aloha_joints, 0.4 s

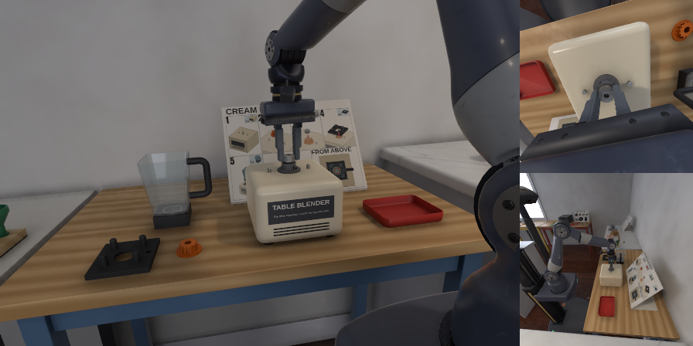R joints -14 32 79 0 69 -167, 518 117 173, -1 0 -100, -3 100 0, 26. Torso joints 515. Camera -112 303 335, 94 -18 -29, -20 -98 -5
[-0.249, 0.563, 1.371, 0.000, 1.212, -2.922, 0.24, 0.515]

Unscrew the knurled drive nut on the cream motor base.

[-0.249, 0.562, 1.362, -0.001, 1.222, -2.913, 0.33, 0.516]
